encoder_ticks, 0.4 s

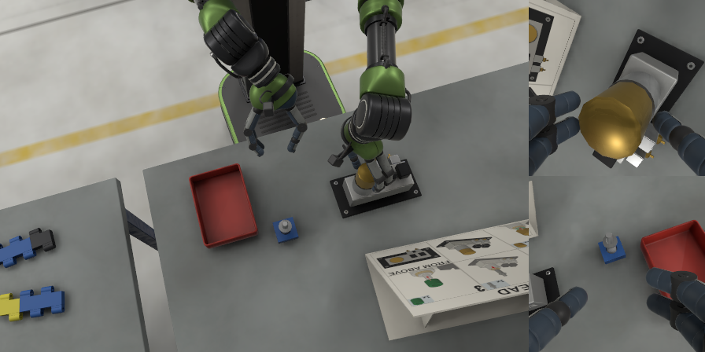R joints -5 -15 121 27 -60 96, 515 -175 210, 59 -20 -79, -32 -95 0, 47, tips 0 -33 145, 12 32 147, -12 32 147. L joints -24 30 63 12 -106 42, 616 -1 136, 37 10 -92, -89 -26 -38, 58, tips 0 38 146, 12 -37 147, -12 -37 147. Torso joints 808. Base. Camera 868 -265 1044, -34 5 -94, 33 94 -6
1992,1880,3423,2359,1367,3138,47,0,-33,145,12,32,147,-12,32,147,1778,2386,2763,2181,845,2521,58,0,38,146,12,-37,147,-12,-37,147,808,0,0,2048

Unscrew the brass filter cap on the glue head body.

1991,1880,3423,2359,1367,3138,48,0,-33,145,12,31,146,-12,31,146,1802,2383,2767,1962,808,1762,59,0,38,146,12,-38,147,-12,-37,147,808,0,0,2048
